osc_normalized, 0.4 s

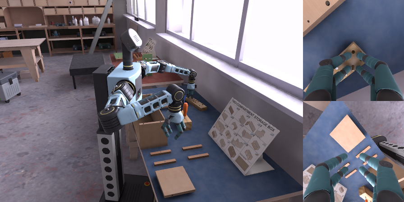R 361 -375 1119, 0 1 -100, -94 34 0, 26, tips 18 -21 130, 19 21 131, -19 21 131, -19 -21 131. L 475 587 897, 1 0 -100, 20 98 1, 10, tips 19 14 131, 19 -12 131, -19 -14 131, -19 13 131. Base. Camera 388 -1294 1735, -13 89 -43, 99 14 -1

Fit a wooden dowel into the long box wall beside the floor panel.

[0.000, 0.000, 0.000, 0.000, 0.000, 0.000, 0.53, 0.000, 0.000, 0.000, 0.000, 0.000, 0.000, 0.000, 0.000, 0.000, 0.000, 0.000, 0.000, 0.002, -0.001, -0.005, 0.000, 0.000, 0.000, 0.90, 0.000, -0.039, 0.000, 0.000, 0.033, 0.000, 0.000, 0.037, -0.002, 0.000, -0.033, -0.002, 0.000, 0.000, 0.000]
